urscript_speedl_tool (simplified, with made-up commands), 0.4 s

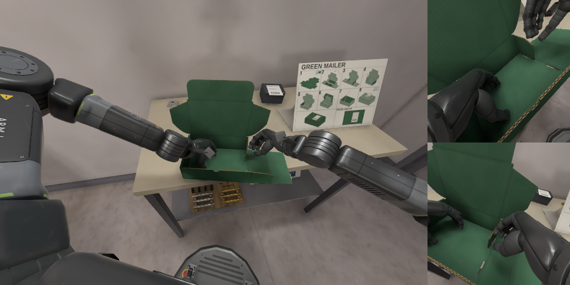R 143 424 355, -48 87 11, 0 -13 99, 14, tips 15 33 124, 21 62 126, 4 62 125, -12 62 122, -28 64 110. L -23 485 352, 20 98 -5, -39 4 -92, 65, tips 15 -6 124, 21 -87 126, 4 -85 125, -12 -88 121, -28 -90 109. Base. Head 13 45. Camera 1384, -1 73 68, 100 1 0

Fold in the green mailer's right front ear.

right: speedl(in_tool([-0.044, -0.183, -0.075, 0.10, 0.30, -0.09]), a=5)
right: rq_move(217)
right: set_thumb([0.000, 0.000, 0.000])
right: set_index([0.000, 0.000, 0.000])
right: set_middle([0.000, 0.000, 0.000])
right: set_ring([0.000, 0.000, 0.000])
right: set_little([0.000, 0.000, 0.000])
left: speedl(in_tool([0.001, 0.000, 0.000, 0.00, 0.00, 0.00]), a=5)
left: rq_move(86)
left: set_thumb([0.000, 0.000, 0.000])
left: set_index([0.000, 0.000, 0.000])
left: set_middle([0.000, 0.000, 0.000])
left: set_ring([0.000, 0.000, 0.000])
left: set_little([0.000, 0.000, 0.000])
set_base([0.000, 0.000, 0.000])
set_head([0.00, 0.00])
